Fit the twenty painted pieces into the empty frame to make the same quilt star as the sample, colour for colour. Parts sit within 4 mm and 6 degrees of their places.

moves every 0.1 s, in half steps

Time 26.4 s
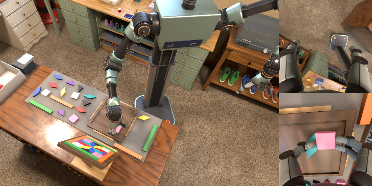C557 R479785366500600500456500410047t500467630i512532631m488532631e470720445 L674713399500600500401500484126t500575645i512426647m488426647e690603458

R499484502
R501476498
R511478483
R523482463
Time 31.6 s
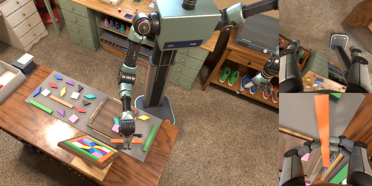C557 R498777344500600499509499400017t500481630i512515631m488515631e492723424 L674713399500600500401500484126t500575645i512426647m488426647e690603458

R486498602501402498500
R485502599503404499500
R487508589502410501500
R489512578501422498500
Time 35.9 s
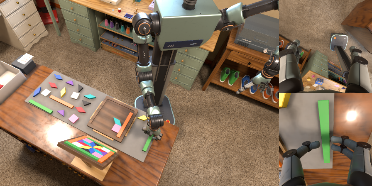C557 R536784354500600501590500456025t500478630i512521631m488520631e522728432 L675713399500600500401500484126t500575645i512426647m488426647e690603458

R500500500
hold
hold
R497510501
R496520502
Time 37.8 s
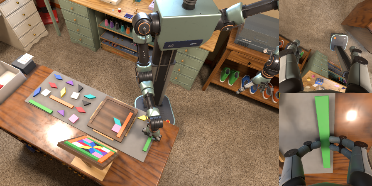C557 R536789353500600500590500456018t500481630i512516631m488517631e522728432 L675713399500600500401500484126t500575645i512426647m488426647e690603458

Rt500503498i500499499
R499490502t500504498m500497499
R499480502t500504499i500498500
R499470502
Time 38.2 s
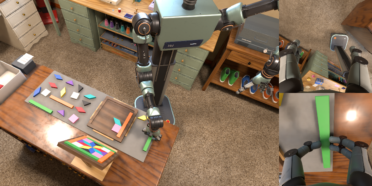C557 R536787353500600500590500456017t500482629i512516631m488516631e522728432 L675713399500600500401500484126t500575645i512426647m488426647e690603458

R495464504500502500500i500497499m500496499
R482458517500514500500
R465456537500530500500t500504498i500496498
R439468563500552500500
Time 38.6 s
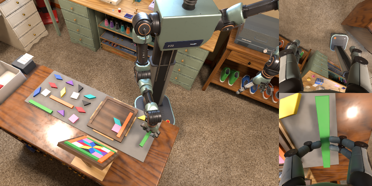C557 R531778358500600500582500442017t500482630i512516631m488516631e519730435 L675713399500600500401500484126t500575645i512426647m488426647e690603458

R422482583500570500500
R414494593500578500500
R411498593500580500500
R412500592503580499500
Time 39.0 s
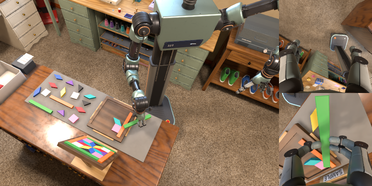C557 R513777378500600499537499407017t500482630i512516631m488516631e499732453 L674713399500600500401500484126t500575645i512426647m488426647e690603458

R413500590503578499500
R416500586500576500500
R419502584500574500500
R428506578501568498500
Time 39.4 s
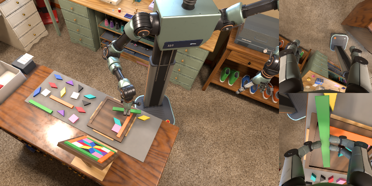C557 R495777397500600500482500402017t500482630i512516631m488516631e467718469 L674713399500600500401500484126t500575645i512426647m488426647e690603458

R440510566500558500500
R459510547500540500500
R476506527500524500500
R491502511501512498500
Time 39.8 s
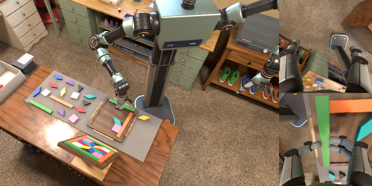C557 R487779405500600500458500409017t500482630i512516631m488516631e449700472 L674713399500600500401500484126t500575645i512426647m488426647e690603457

hold
hold
hold
R499508502500498504500
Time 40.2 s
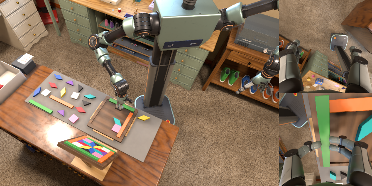C557 R487780405501600500456501410017t500482630i512516631m488516631e448699471 L674713399500600500401500484126t500575645i512426647m488426647e690603457

R499516502501498506500
R501518503502500504500
R502516501
R502516501
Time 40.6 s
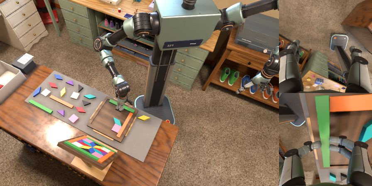C557 R487784405498600502456500410017t500482630i512516631m488516631e455706474 L674713399500600500401500484126t500575645i512426647m488426647e690603457

R501514503
R498508503
R499502502
hold
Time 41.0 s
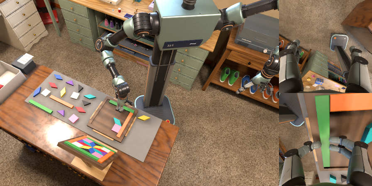C557 R487786405498600501456500410017t500482630i512516631m488516631e457708475 L674713399500600500401500484126t500575645i512426647m488426647e690603457

hold
Rt500503498i500498499
R499500502t500501500i500499500m500499500
Rt500499500i500501500m500501500
Rt500498500i500503500m500503500
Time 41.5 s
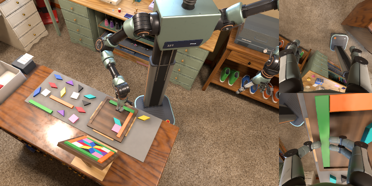C557 R487786405498600501456500410017t500481630i512516631m488516631e457708475 L674713399500600500401500484126t500575645i512426647m488426647e690603457

R499498502t500496500i500504500m500504500
R499494502t500493500i500507500m500508500
R499484502t500493500i500507500m500508500
R504476500i500506500
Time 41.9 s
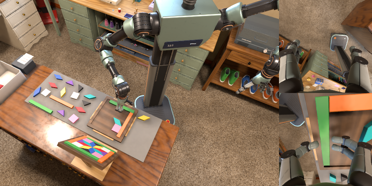C557 R487784405498600501456500410032t500474630i512523631m488524631e455707474 L674713399500600500401500484126t500575645i512426647m488426647e690603457

R519474493500492500500t500498500
R539478482498484499500
R566486470498476499500
R585492461501470498500
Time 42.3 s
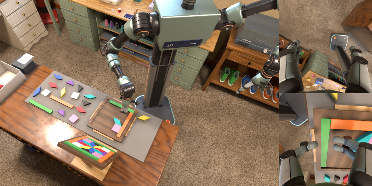C557 R497780400498600500469500405035t500473630i512526631m488526631e465716474 L674713399500600500401500484126t500575645i512426647m488426647e690603457

R597496454501466498500
R603500451498464499500
R593510457498466499500
R580516463499470497500
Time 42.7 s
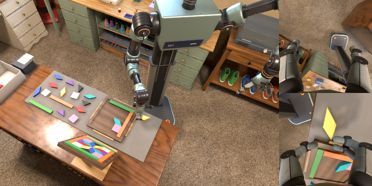C557 R516781391499600500491500400035t500473630i512526631m488526631e500732468 L675713399500600500401500484126t500575645i512426647m488426647e690603457

R555516476500478500500
R529510487500488500500
R509504496498494499500
hold
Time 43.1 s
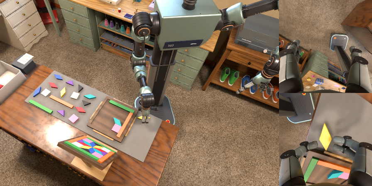C557 R525784387500600500503500400035t500473630i512526631m488526631e512733465 L675713399500600500401500484126t500575645i512426647m488426647e690603458

R499500502
hold
hold
R499506502
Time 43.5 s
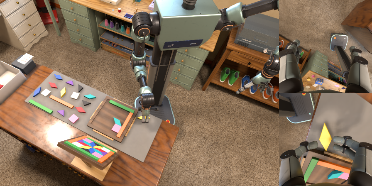C557 R525784387500600500503500400035t500473630i512526631m488526631e512733465 L675713399500600500401500484126t500575645i512426647m488426647e690603458

R498518503
R496522502
R496516502
R499512502
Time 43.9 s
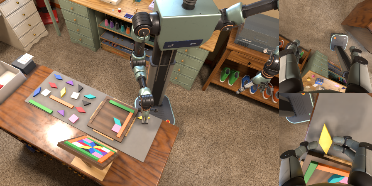C557 R525788387500600500503500400035t500473630i512526631m488526631e512733465 L675713399500600500401500484126t500575645i512426647m488426647e690603458

R499508502
R499504502
hold
hold
Rt500504500i500498500m500498500
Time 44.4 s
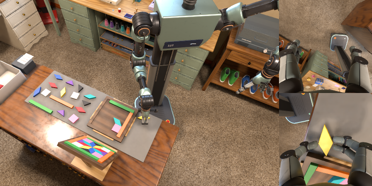C557 R525789387500600500503500400035t500473630i512526631m488526631e512733466 L675713399500600500401500484126t500575645i512426647m488426647e690603458

Rt500507500i500495500m500494500
hold
Ri500495500m500494500
Rt500499499i500499499m500498499
Rt500501498i500498498m500497498
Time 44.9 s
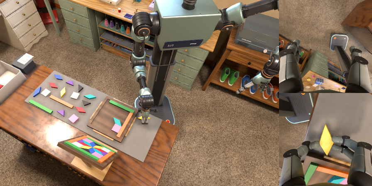C557 R525789387500600500503500400029t500477630i512522631m488523632e512733466 L675713399500600500401500484126t500575645i512426647m488426647e690603458

hold
R499492502
R499484502t500503499i500498500m500497499
R497474501
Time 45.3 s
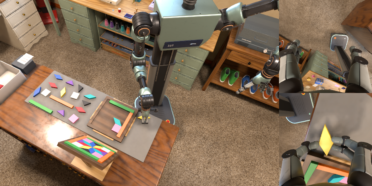C557 R525787387500600500503500400028t500477629i512522630m488522631e512733466 L675713399500600500401500484126t500575645i512426647m488426647e690603458

R497466501
R482462503500494500500
R460460508500482500500
R429470512500468500500
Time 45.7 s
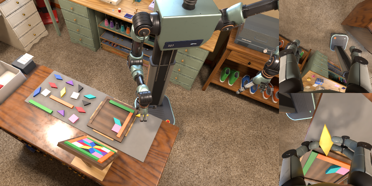C557 R519779388500600499512499401028t500477630i512522631m488522631e506733465 L675713399500600500401500484126t500575645i512426647m488426647e690603458

R401484516501456498500
R387494519501452498500
R384498520500450500500
R390502518500450500500
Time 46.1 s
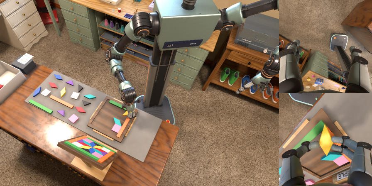C557 R495778391500600500547500412028t500477630i512522631m488522631e471721466 L674713399500600500401500484126t500575645i512426647m488426647e690603458

R405508516500456500500
R423510513500466500500
R453508508500478500500
R475504506500488500500
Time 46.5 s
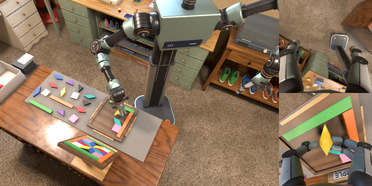C557 R482780393500600500565500424028t500477630i512522631m488522631e452705465 L674713399500600500401500484126t500575645i512426647m488426647e690603457

R491500504
hold
hold
R499504502500502500500
R500510504
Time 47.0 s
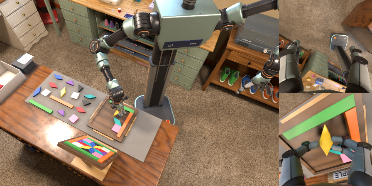C557 R481781393500600500566500425028t500477630i512522631m488522631e451704465 L674713399500600500401500484126t500575645i512426647m488426647e690603457

R500514504
R501514503
R501514503
R501514503
